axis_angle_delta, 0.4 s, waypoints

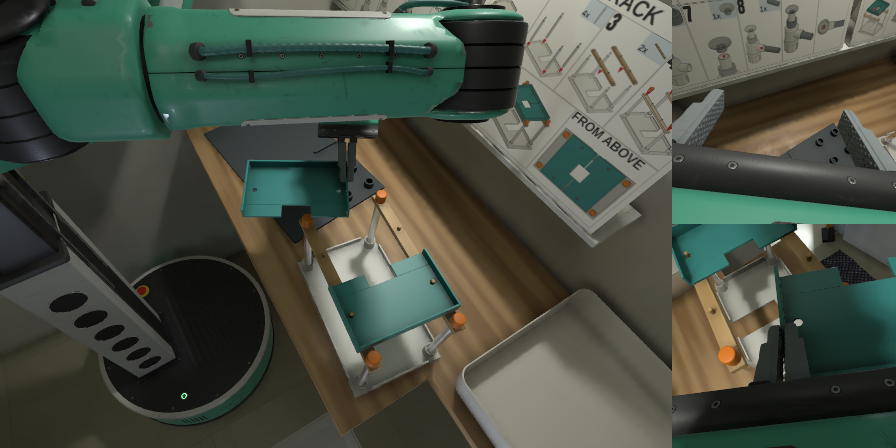R 443 -233 1053, -40 -66 -63, -86 52 0, 3. L 556 155 1233, 75 -45 -48, -54 -84 -6, 110. Base. Camera 137 -609 1610, 34 44 -83, 84 -54 6

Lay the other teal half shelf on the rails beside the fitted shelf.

right position: 2.7 -7.1 -0.8; rotation: 0.01 0.00 1.00 22.5; gripper: 0.0
left position: 0.0 -0.1 0.0
base: 0.0 0.0 0.0
